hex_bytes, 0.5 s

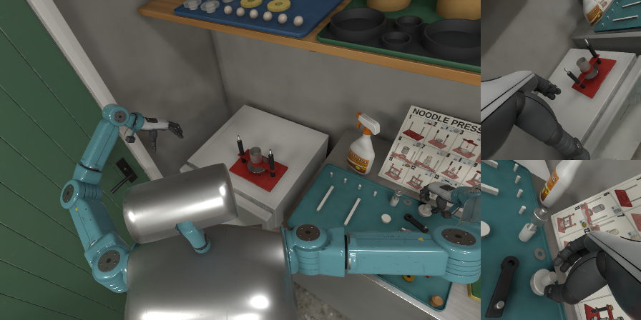R 533 929 497, 0 100 0, -14 0 99, 34, tips 15 22 125, 24 71 125, 6 71 125. L -397 714 732, 0 100 0, -84 0 -54, 96, tips 15 12 123, 21 -106 124, 4 -106 125. Base. Camera 986, -12 76 64, 99 15 0

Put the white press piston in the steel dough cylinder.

80580187E800800800A65800800800800800800800800800800800800800800800000800800800800800800800800800800800800
